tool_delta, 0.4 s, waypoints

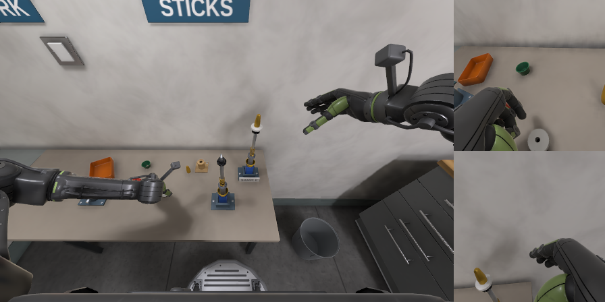R 221 270 360, -63 74 23, 34 0 94, 96, tips 15 -12 123, 21 106 124, 4 106 125, -13 107 122, -28 104 102. L -263 615 332, 14 98 16, 77 0 -64, 29, tips 16 -16 107, 16 -78 108, 6 -43 74, -9 -40 66, -21 -39 60. Base. Head 0 49. Camera 674, 0 75 66, 100 0 0

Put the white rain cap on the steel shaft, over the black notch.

R500500500 L473489519500500500500t500500500i500500500m500500500r500500499l500500500 B500500500 E500500
